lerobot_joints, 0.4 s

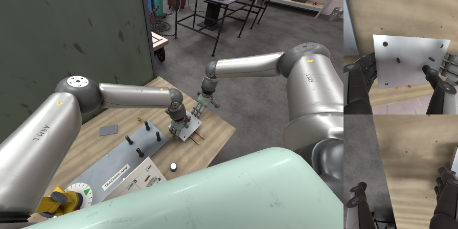R joints 90 47 -121 88 -61 -5 12, 548 -364 41, 5 -9 -99, -48 87 -10, 126, tips 0 -86 138, 23 85 140, 0 85 140, -23 85 140. L joints 84 -10 -113 82 -55 -10 -60, 446 -180 49, 12 -21 -97, 46 -85 24, 100, tips 0 59 145, 23 -58 147, 0 -58 146, -23 -58 147. Torso joints 805. Base. Camera 125 -23 708, 54 -16 -83, -28 -96 0
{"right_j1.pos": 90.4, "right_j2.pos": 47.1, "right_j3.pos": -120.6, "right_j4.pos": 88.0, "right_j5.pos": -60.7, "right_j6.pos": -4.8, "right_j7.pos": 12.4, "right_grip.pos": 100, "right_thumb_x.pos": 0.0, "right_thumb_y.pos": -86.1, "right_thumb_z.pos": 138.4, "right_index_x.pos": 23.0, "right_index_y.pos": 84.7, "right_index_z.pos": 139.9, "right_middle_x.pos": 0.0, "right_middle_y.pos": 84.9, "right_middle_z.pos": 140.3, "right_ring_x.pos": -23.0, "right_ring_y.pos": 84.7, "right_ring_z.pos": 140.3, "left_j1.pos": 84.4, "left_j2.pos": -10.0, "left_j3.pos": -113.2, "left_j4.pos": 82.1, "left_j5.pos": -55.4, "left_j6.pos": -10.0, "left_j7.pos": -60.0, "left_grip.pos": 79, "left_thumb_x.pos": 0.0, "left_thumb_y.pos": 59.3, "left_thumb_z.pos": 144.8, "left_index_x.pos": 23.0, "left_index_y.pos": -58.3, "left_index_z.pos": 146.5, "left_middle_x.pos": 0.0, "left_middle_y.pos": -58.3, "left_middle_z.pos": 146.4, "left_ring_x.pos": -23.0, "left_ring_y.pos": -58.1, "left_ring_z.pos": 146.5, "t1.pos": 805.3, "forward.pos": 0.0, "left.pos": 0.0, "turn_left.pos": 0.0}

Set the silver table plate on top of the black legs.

{"right_j1.pos": 94.0, "right_j2.pos": 45.3, "right_j3.pos": -118.2, "right_j4.pos": 88.1, "right_j5.pos": -65.7, "right_j6.pos": -1.7, "right_j7.pos": 13.7, "right_grip.pos": 100, "right_thumb_x.pos": 0.0, "right_thumb_y.pos": -86.6, "right_thumb_z.pos": 138.2, "right_index_x.pos": 23.0, "right_index_y.pos": 94.5, "right_index_z.pos": 133.9, "right_middle_x.pos": 0.0, "right_middle_y.pos": 94.7, "right_middle_z.pos": 133.6, "right_ring_x.pos": -23.0, "right_ring_y.pos": 94.4, "right_ring_z.pos": 133.8, "left_j1.pos": 88.7, "left_j2.pos": -7.3, "left_j3.pos": -109.8, "left_j4.pos": 84.4, "left_j5.pos": -57.4, "left_j6.pos": -7.3, "left_j7.pos": -60.0, "left_grip.pos": 67, "left_thumb_x.pos": 0.0, "left_thumb_y.pos": 59.3, "left_thumb_z.pos": 144.7, "left_index_x.pos": 23.0, "left_index_y.pos": -47.2, "left_index_z.pos": 147.6, "left_middle_x.pos": 0.0, "left_middle_y.pos": -47.1, "left_middle_z.pos": 147.5, "left_ring_x.pos": -23.0, "left_ring_y.pos": -47.0, "left_ring_z.pos": 147.6, "t1.pos": 805.5, "forward.pos": 0.0, "left.pos": 0.0, "turn_left.pos": 0.0}
